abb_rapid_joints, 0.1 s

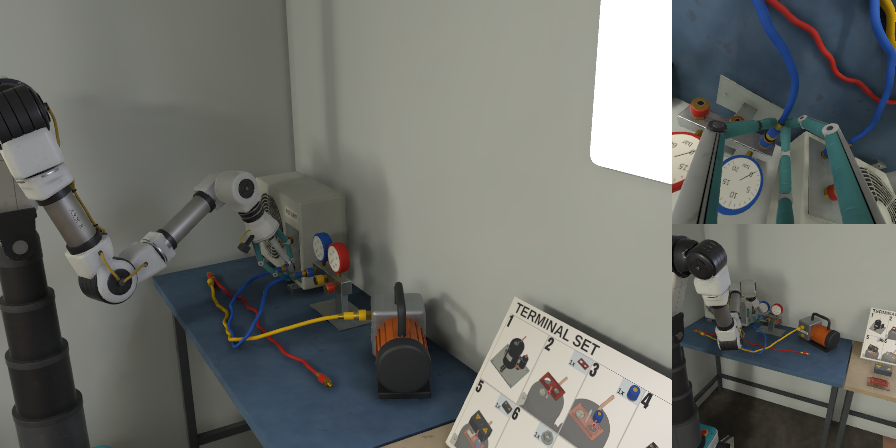R joints 15 2 -18 103 1 -90 -70, 613 -152 114, 46 5 -89, 2 100 6, 6, tips 0 -18 197, 7 -2 200, 3 1 197. Torso joints 472. Base. Camera -145 -1714 815, 47 82 -31, 86 -51 -4
MoveAbsJ [14.8,2.2,-17.6,103.1,0.6,-89.9,-69.7], vmax, fine, tool0;
g_MoveTo 6.2;
Set_thumb [0.0,-17.9,197.4];
Set_index [7.4,-2.0,200.3];
Set_middle [2.8,1.2,196.6];
Set_torso [471.8];
Set_base [0.0,0.0,0.0];

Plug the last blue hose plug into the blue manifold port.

MoveAbsJ [16.8,2.2,-17.7,100.6,1.4,-88.1,-70.1], vmax, fine, tool0;
g_MoveTo 54.2;
Set_thumb [0.0,13.6,185.3];
Set_index [-38.2,-22.3,171.5];
Set_middle [36.4,-20.7,173.7];
Set_base [0.2,0.1,0.0];
